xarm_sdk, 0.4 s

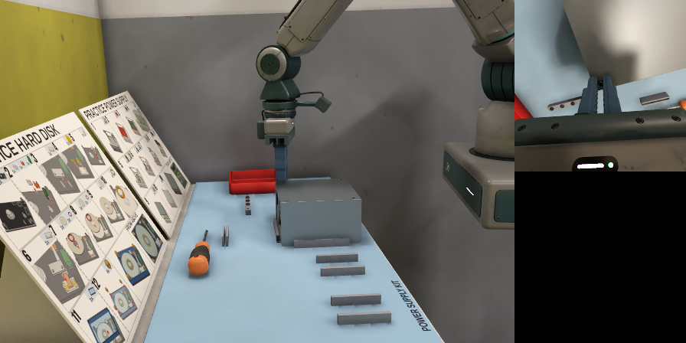R 527 88 111, -1 0 -100, 3 100 0, 7. Base. Camera 422 1097 369, 15 -96 -24, -99 -14 -3
arm.set_servo_cartesian([526.7, 87.7, 111.3, 179.8, -0.3, 178.2])
arm.set_gripper_position(56)
base.move(0.0, 0.0, 0.0)

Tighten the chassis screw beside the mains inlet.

arm.set_servo_cartesian([527.4, 87.2, 111.2, 180.2, 0.0, 175.4])
arm.set_gripper_position(138)
